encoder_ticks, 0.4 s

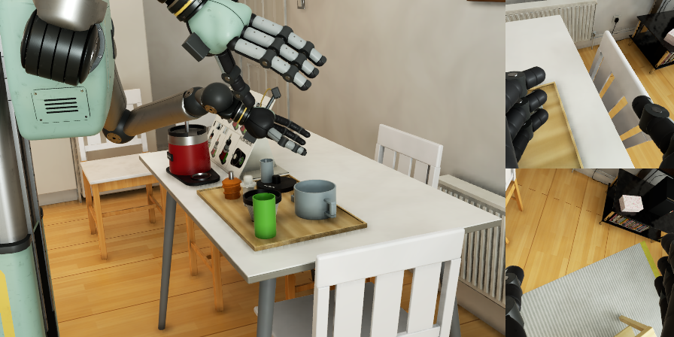R joints 161 -6 97 136 68 17 -167, 394 -463 530, 67 2 -74, 44 -81 38, 126, tips 0 -75 145, 23 74 147, 0 74 147, -23 74 147. L joints 2 37 -23 131 -16 -60 141, 565 166 263, 82 -19 -53, -20 -98 3, 83, tips 0 52 145, 23 -49 147, 0 -49 147, -23 -49 147. Torso joints 809. Base. Camera 238 -1326 680, 13 95 -30, 99 -15 -5
3874,1979,3153,3600,2817,2241,147,126,0,-75,145,23,74,147,0,74,147,-23,74,147,2070,2466,1792,3543,1870,1364,3656,83,0,52,145,23,-49,147,0,-49,147,-23,-49,147,809,0,0,2048

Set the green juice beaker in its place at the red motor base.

3874,1979,3154,3600,2817,2240,149,126,0,-75,145,23,74,147,0,74,147,-23,74,147,2120,2558,1569,3566,2213,1185,3621,84,0,51,146,23,-50,147,0,-50,147,-23,-50,147,809,0,0,2048
